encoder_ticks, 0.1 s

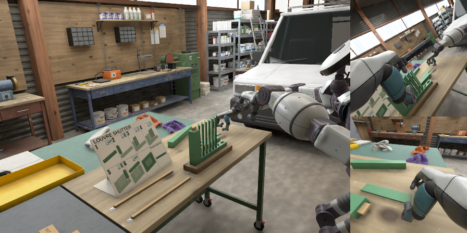R joints 99 68 -78 106 53 -44 81, 805 -323 31, 18 45 -87, 93 -35 1, 29, tips 24 24 133, 24 92 135, 9 55 92. L joints 123 84 -73 136 97 -37 8, 566 186 325, 32 -38 -87, -58 65 -50, 29, tips 24 -24 133, 24 -92 135, 9 -54 92. Torso joints 395. Base. Camera 423 1444 708, 36 -88 -30, -93 -36 -6
3169,2818,1159,3252,2650,1544,2971,29,24,24,133,24,92,135,9,55,92,3447,3004,1215,3596,3155,1631,2142,29,24,-24,133,24,-92,135,9,-54,92,395,0,0,2048

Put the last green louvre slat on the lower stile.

3166,2815,1159,3248,2647,1547,2970,29,24,24,133,24,92,135,9,55,93,3447,3004,1215,3596,3155,1631,2143,29,24,-24,134,24,-92,135,9,-54,93,395,0,0,2048
